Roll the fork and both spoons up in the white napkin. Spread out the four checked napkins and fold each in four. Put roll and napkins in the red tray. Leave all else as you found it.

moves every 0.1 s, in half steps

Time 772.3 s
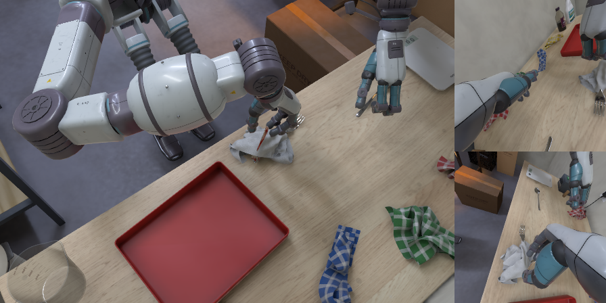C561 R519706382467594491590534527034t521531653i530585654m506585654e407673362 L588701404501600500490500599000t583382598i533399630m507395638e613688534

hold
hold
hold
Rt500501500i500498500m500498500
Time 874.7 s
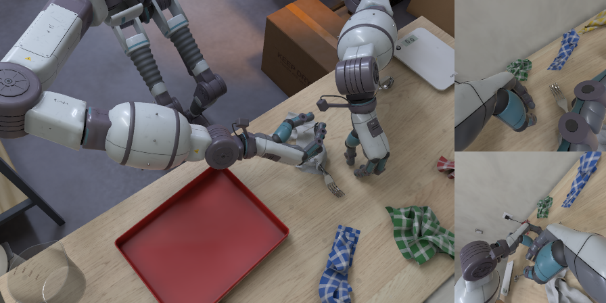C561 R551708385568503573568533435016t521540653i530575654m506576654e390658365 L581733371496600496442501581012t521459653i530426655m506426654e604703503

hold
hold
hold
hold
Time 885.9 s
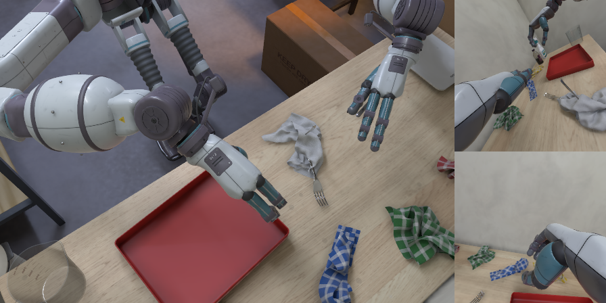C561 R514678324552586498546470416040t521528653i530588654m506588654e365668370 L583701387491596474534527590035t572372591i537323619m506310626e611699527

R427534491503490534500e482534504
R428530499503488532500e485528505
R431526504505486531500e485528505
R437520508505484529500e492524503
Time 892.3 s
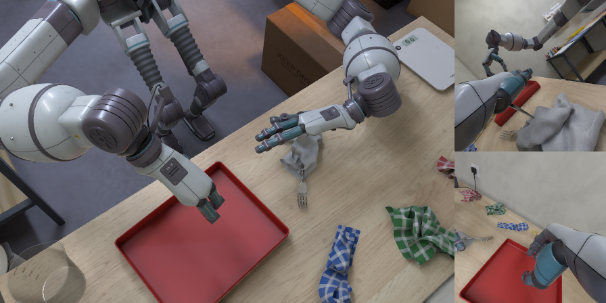C561 R483689329512598512572500430040t521528653i530588654m506588654e357681373 L540727379460588474584546527035t572372591i537323619m506310626e596727501

Le502498502
L500500498
hold
hold
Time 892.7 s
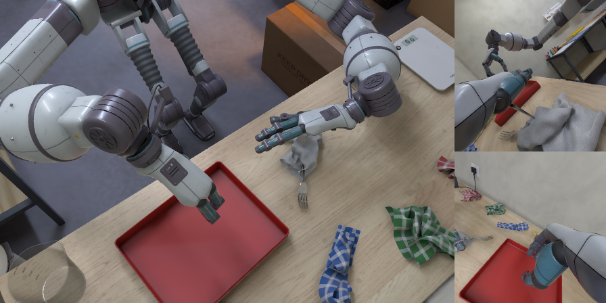C561 R483689328512598512572500430040t521528653i530588654m506588654e357681373 L540727379460588475584546527035t572372591i537323619m506310626e596726501

hold
hold
hold
hold
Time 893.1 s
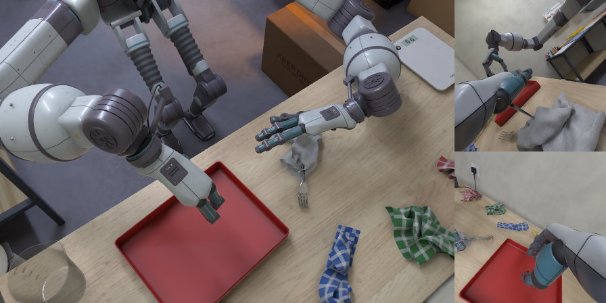C561 R483689328512598512572500430040t521528653i530588654m506588654e357681373 L540727379460588475584546527035t572372591i537323619m506310626e596726501

hold
hold
L500504500
hold
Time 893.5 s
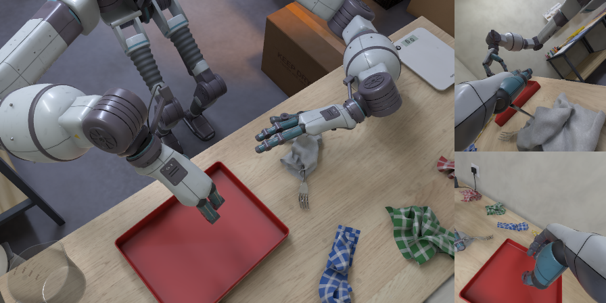C561 R483689328512598512572500430040t521528653i530588654m506588654e357681373 L540727379460588475584546527035t572372591i537323619m506310626e596726501

hold
hold
hold
hold
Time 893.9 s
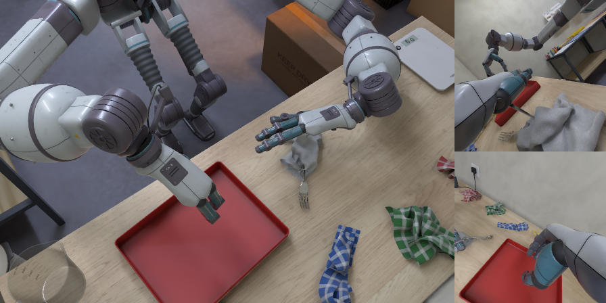C561 R483689328512598512572500430040t521528653i530588654m506588654e357681373 L540727379460588475584546527035t572372591i537323619m506310626e596726501

hold
hold
hold
hold
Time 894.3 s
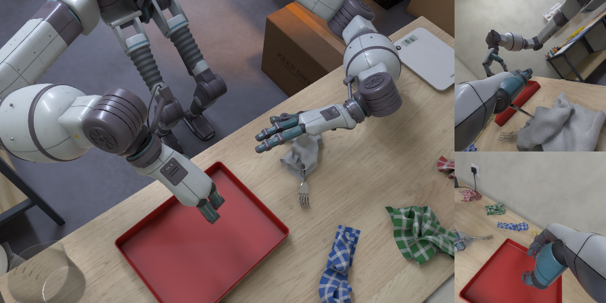C561 R483689328512598512572500430040t521528653i530588654m506588654e357681373 L540727379460588475584546527035t572372591i537323619m506310626e596726501

hold
hold
hold
hold
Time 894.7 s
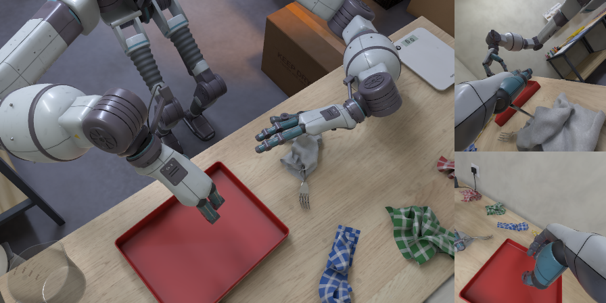C561 R483689328512598512572500430040t521528653i530588654m506588654e357681373 L540727379460588475584546527035t572372591i537323619m506310626e596726501

hold
hold
hold
hold
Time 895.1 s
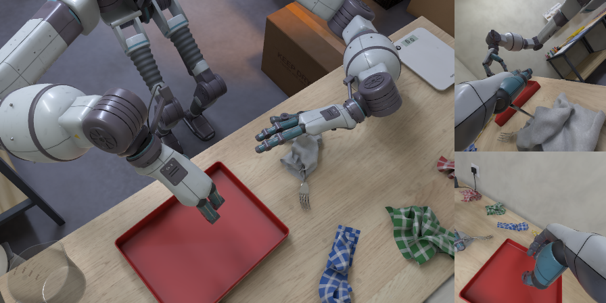C561 R483689328512598512572500430040t521528653i530588654m506588654e357681373 L540727379460588475584546527035t572372591i537323619m506310626e596726501

hold
hold
hold
hold
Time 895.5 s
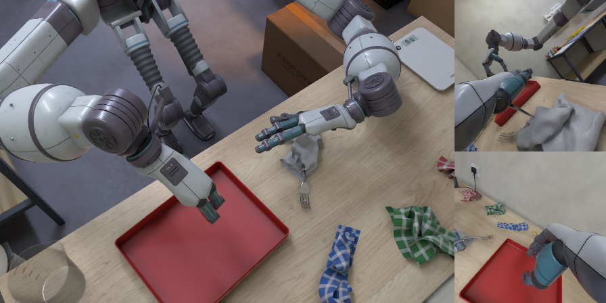C561 R483689328512598512572500430040t521528653i530588654m506588654e357681373 L540727379460588475584546527035t572372591i537323619m506310626e596726501

hold
hold
hold
hold
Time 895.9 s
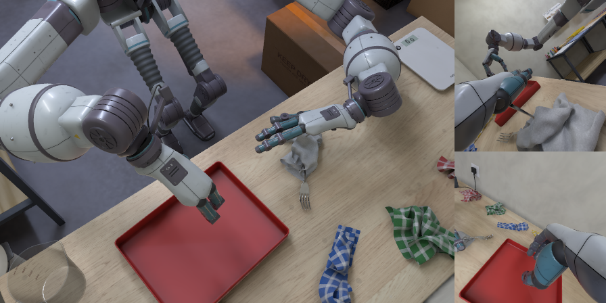C561 R483689328512598512572500430040t521528653i530588654m506588654e357681373 L540727379460588475584546527035t572372591i537323619m506310626e596726501

hold
hold
hold
hold
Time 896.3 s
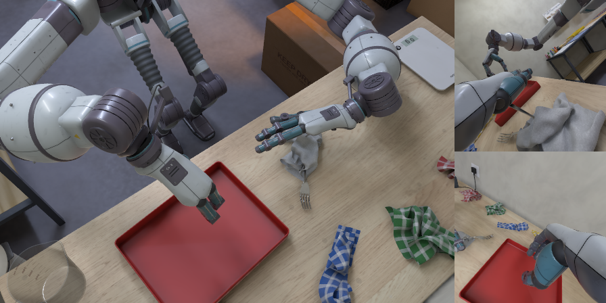C561 R483689328512598512572500430040t521528653i530588654m506588654e357681373 L540727379460588475584546527035t572372591i537323619m506310626e596726501

hold
hold
hold
hold
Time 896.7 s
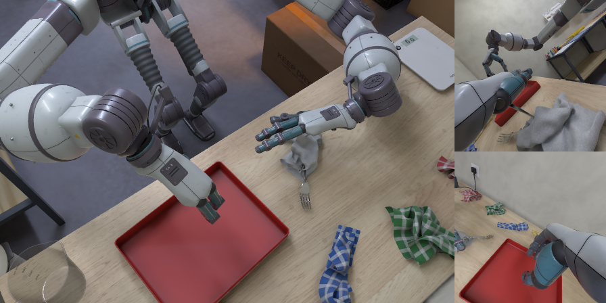C561 R483689328512598512572500430040t521528653i530588654m506588654e357681373 L540727379460588475584546527035t572372591i537323619m506310626e596726501

hold
hold
hold
hold
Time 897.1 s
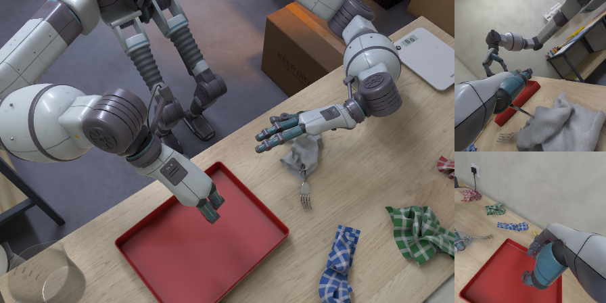C561 R483689328512598512572500430040t521528653i530588654m506588654e357681373 L540727379460588475584546527035t572372591i537323619m506310626e596726501

hold
hold
Le510482503
L498502498500502500500e523456510
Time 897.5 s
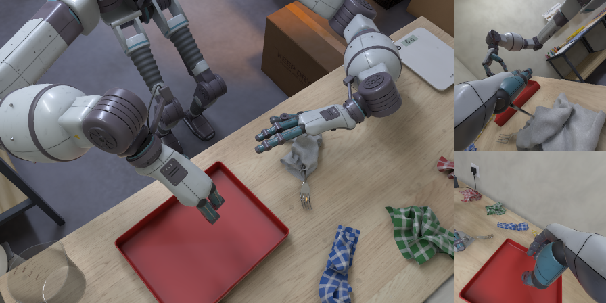C561 R483689328512598512572500430040t521528653i530588654m506588654e357681373 L540727379460588475584546527035t572372591i537323619m506310626e597724501

L500502500e529440513
Le527438515
Le525438514
Le521440510
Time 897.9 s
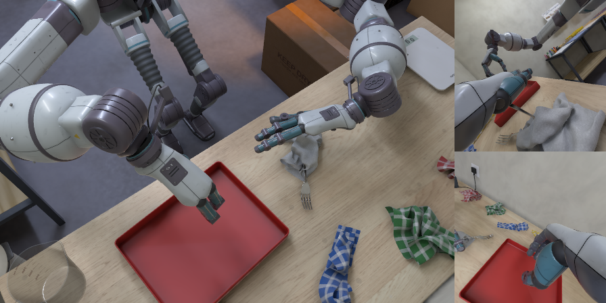C561 R483689328512598512572500430040t521528653i530588654m506588654e357681373 L540727379460588475585546527035t572372591i537323619m506310626e603711504

Le519440510
Le516440505
Le514440505
Le512438505
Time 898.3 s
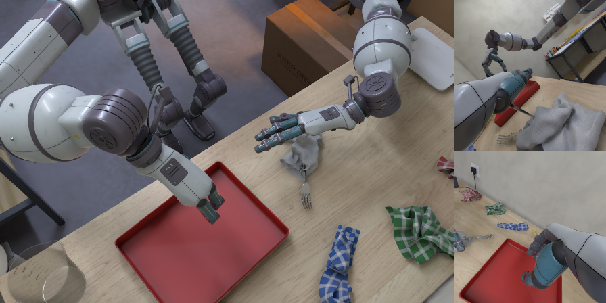C561 R483689328512598512572500430040t521528653i530588654m506588654e357681373 L540727379460588475585546527035t572372591i537323619m506310626e606698505

Le508442501
Le506442501
Le504442498
Le502440498
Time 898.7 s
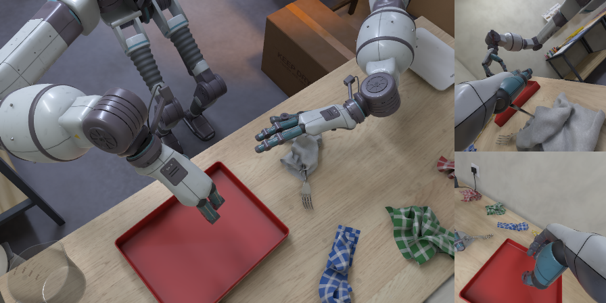C561 R483689328512598512572500430040t521528653i530588654m506588654e357681373 L540727379460588475585546527035t572372591i537323619m506310626e608685505

Le500444498
hold
hold
hold
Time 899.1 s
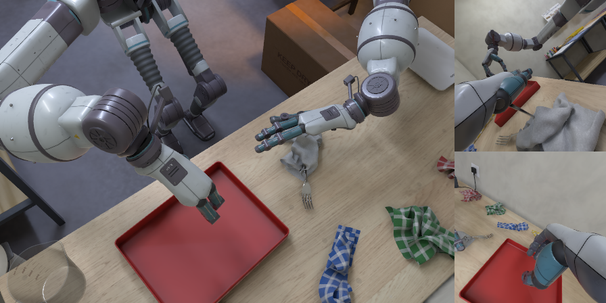C561 R483689328512598512572500430040t521528653i530588654m506588654e357681373 L540727379460588475585546527035t572372591i537323619m506310626e608678504

hold
hold
hold
L498506498
